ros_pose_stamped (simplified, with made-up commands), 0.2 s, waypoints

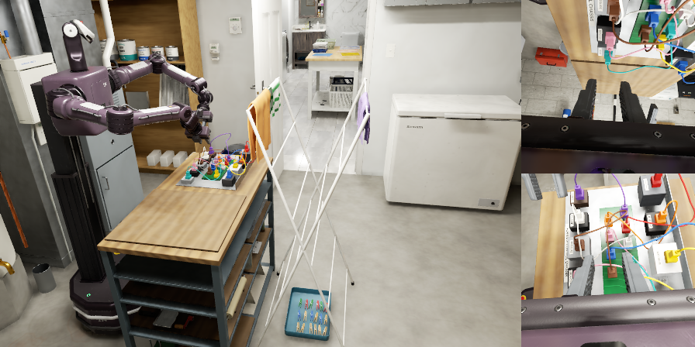R 569 100 202, 11 68 -73, 99 -16 0, 34. L 509 231 204, -11 -68 -72, 99 -16 0, 29. Base. Camera 1001 -1624 848, -8 90 -43, 100 7 -4
right_pose: {position: {x: 0.5692, y: 0.0999, z: 0.2025}, orientation: {x: -0.709, y: -0.602, z: -0.282, w: 0.238}}
right_gripper: {position: 0.0342}
left_pose: {position: {x: 0.5092, y: 0.2309, z: 0.2036}, orientation: {x: 0.707, y: 0.601, z: -0.284, w: 0.240}}
left_gripper: {position: 0.0288}
base: {forward: 0.0000, left: 0.0000, turn_left: 0.000}

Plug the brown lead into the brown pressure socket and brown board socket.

right_pose: {position: {x: 0.5601, y: 0.0921, z: 0.2291}, orientation: {x: -0.708, y: -0.602, z: -0.281, w: 0.238}}
right_gripper: {position: 0.0742}
left_pose: {position: {x: 0.5041, y: 0.2423, z: 0.2300}, orientation: {x: 0.707, y: 0.601, z: -0.284, w: 0.240}}
left_gripper: {position: 0.0688}
base: {forward: 0.0000, left: -0.0001, turn_left: 0.000}
